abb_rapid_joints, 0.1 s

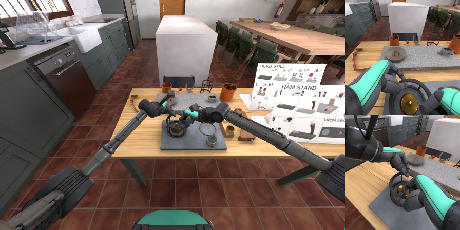R joints 51 45 -60 104 61 -47 45, 506 -40 834, -19 49 -85, 96 26 -6, 0, tips 17 35 124, 18 54 125, 6 45 63, -10 43 56, -22 42 51. L joints 39 16 -39 91 20 -60 69, 600 -6 836, 10 -58 -81, -97 -25 5, 0, tips 15 -38 124, 16 -57 125, 7 -45 63, -10 -43 56, -22 -42 51. Torso joints 239. Base. Head 0 38. Camera 143 0 1292, 70 0 -71, 0 -100 0
T_ROB_R: MoveAbsJ [51.3,45.2,-60.1,104.0,61.0,-47.0,45.3], vmax, fine, tool0;
T_ROB_R: g_MoveTo 0.0;
T_ROB_R: Set_thumb [17.3,34.8,124.0];
T_ROB_R: Set_index [18.4,53.7,125.2];
T_ROB_R: Set_middle [6.4,44.8,62.6];
T_ROB_R: Set_ring [-10.0,42.9,55.8];
T_ROB_R: Set_little [-21.8,41.9,50.7];
T_ROB_L: MoveAbsJ [39.1,16.3,-39.2,91.4,20.1,-60.2,68.9], vmax, fine, tool0;
T_ROB_L: g_MoveTo 0.0;
T_ROB_L: Set_thumb [15.0,-37.9,124.3];
T_ROB_L: Set_index [16.0,-56.5,125.2];
T_ROB_L: Set_middle [6.7,-45.0,62.6];
T_ROB_L: Set_ring [-10.2,-42.7,56.1];
T_ROB_L: Set_little [-21.8,-41.6,51.1];
Set_torso [238.8];
Set_base [0.0,0.0,0.0];
Set_head [-0.1,38.0];

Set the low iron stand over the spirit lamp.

T_ROB_R: MoveAbsJ [51.0,45.1,-60.2,103.5,60.9,-46.6,45.0], vmax, fine, tool0;
T_ROB_R: g_MoveTo 0.5;
T_ROB_R: Set_thumb [19.9,51.6,118.0];
T_ROB_R: Set_index [19.4,39.5,119.0];
T_ROB_R: Set_middle [6.4,44.8,62.5];
T_ROB_R: Set_ring [-10.1,43.2,55.7];
T_ROB_R: Set_little [-21.4,41.9,50.6];
T_ROB_L: MoveAbsJ [39.6,16.9,-40.2,91.0,20.5,-59.6,69.7], vmax, fine, tool0;
T_ROB_L: Set_thumb [18.3,-55.2,118.1];
T_ROB_L: Set_index [18.8,-40.4,118.6];
T_ROB_L: Set_ring [-10.5,-42.2,55.9];
T_ROB_L: Set_little [-21.1,-40.7,51.9];
Set_base [0.2,0.1,0.0];
